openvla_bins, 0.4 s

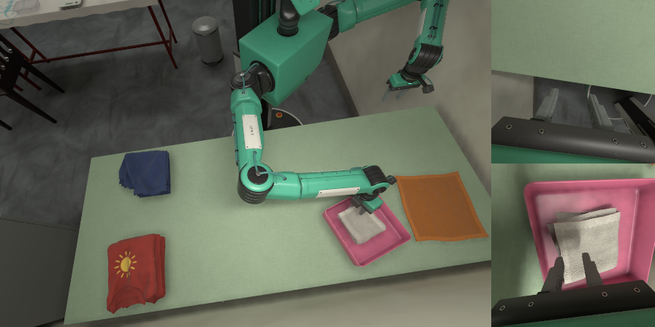R 434 172 847, 19 58 79, 49 64 -59, 31. L 626 -283 939, 6 40 91, -99 14 1, 49. Base. Camera 947, -6 -40 -91

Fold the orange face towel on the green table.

128 116 103 148 124 144 89 128 128 128 128 128 128 113 128 128 128
